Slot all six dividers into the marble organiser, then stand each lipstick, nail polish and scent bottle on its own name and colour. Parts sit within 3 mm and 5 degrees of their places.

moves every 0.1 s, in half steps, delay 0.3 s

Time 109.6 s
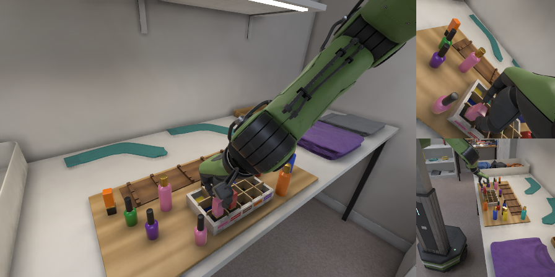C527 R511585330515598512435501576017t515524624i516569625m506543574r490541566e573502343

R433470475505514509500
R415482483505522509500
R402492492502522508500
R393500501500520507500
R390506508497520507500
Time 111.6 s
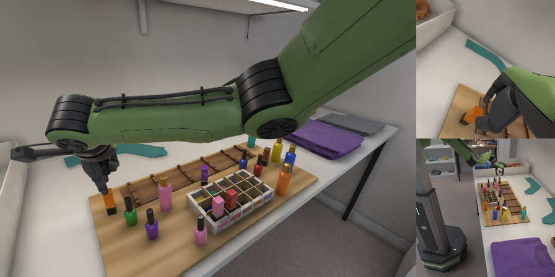C527 R443584337505600502460500592017t515524624i516569625m506543574r490541566e525525314

R498500501
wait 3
R502508499499500505500
R502516499498502508500
R502520499497500507500
R500520500
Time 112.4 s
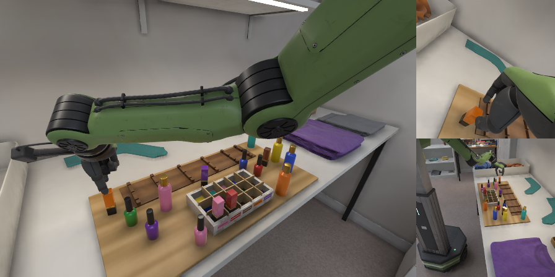C527 R443584337504600502460500592017t515524624i516569625m506543574r490541566e525524314

R500524500497498502500
R501524502498500504500
R503516501498500504500
hold
hold
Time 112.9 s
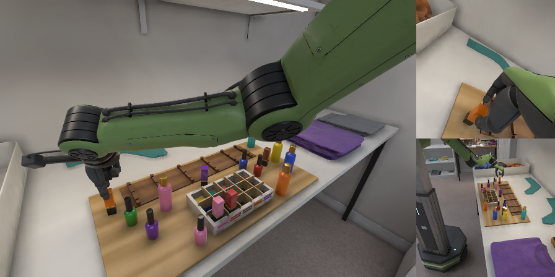C527 R443590337499600499460500592017t515524624i516569625m506543574r490541566e527526313

hold
hold
Rt500503500i500496500
Rt500504500i500495500
hold
Rt500503500i500495500
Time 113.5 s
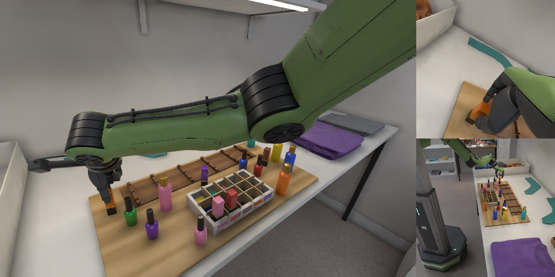C527 R443591337498600499460500592017t515525624i516569626m506543574r490541566e527526313

Rt500503500i500495500
Rt500503500i500495500
Rt499500500i500498499
Rt500506499i501493498m500501499r500500499
Rt501512497i502487496m501500497r500500497
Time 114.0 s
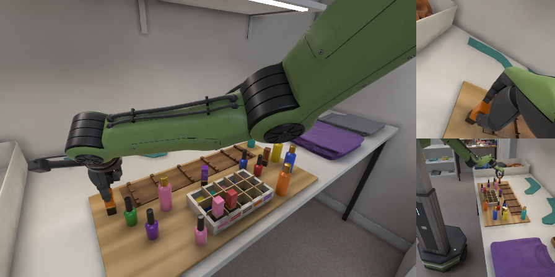C527 R443591337498600499460500592009t516529624i516563626m506543574r490541566e527526313

Rt502517495i502484495
R499498498i502485495m500500497r500500497
R497484495500504500500t501517495i502484495m500500497r500500497
R497464488501508502500i503484494m500500497
R504442472m500500497r500500497
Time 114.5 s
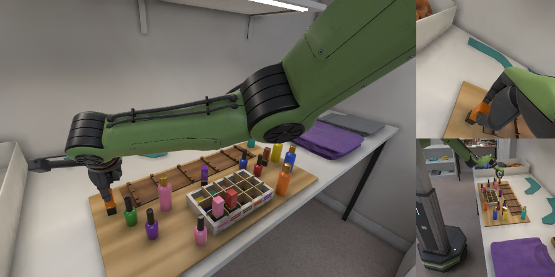C527 R443591337498600499460500592007t515530624i516561625m507543571r490541563e527526313

R514432457504500502500
R527434451506486506500t502517495m500500497r500501497
R539448453508474509500
R554460454509468511500m500500497r500501498
R560466457507466512500
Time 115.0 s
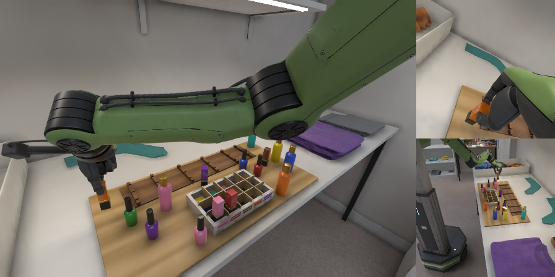C527 R445577330495600502460497592007t515530624i516560625m507544567r490541559e532526317

R561474461506464513500m500501498r500501499
R555480467504464511500
R546488475502464508500
R538492482501462506500
R534496487500460504500
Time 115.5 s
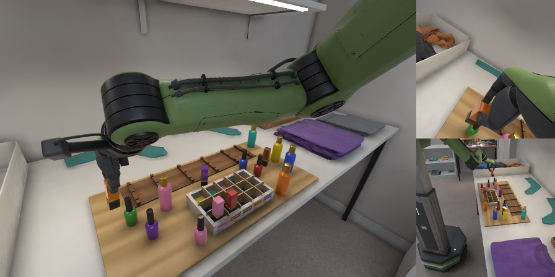C527 R458569321485599505438486577008t515530624i516560625m507544564r490542557e547521328

R532494488501460502500
R535494488501462497500
R538492486500464493500t503517495i502485495r500501499
R550492482501470486500
R561492477502478480500
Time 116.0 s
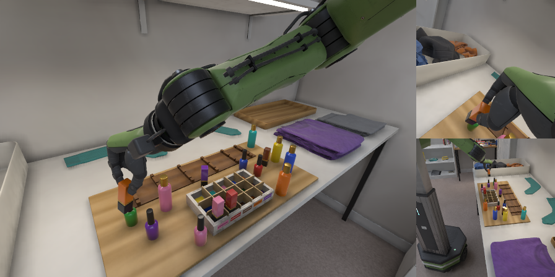C527 R467566317480598501416482552008t515530624i516560625m507545563r490543556e555502344

R573498477501496478500
R577502484500512481500
R565504496500518488500
R548504506501518495500
R527504510501512497500
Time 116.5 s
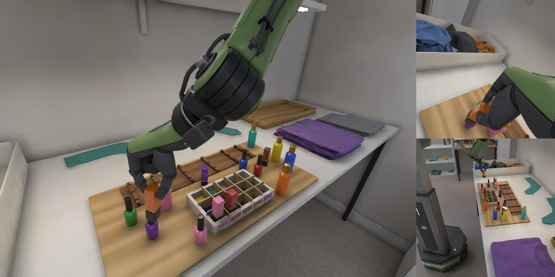C527 R484565311495600498408496538008t516530624i516561626m507545563r490544555e539471352

hold
hold
R499500498
hold
hold
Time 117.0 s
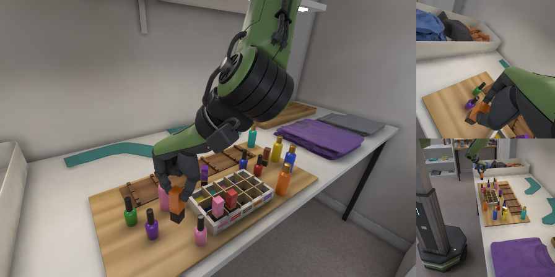C527 R490566312498600499411498546008t516530624i516561626m507545563r490544555e538470352

hold
R502500499
hold
hold
hold
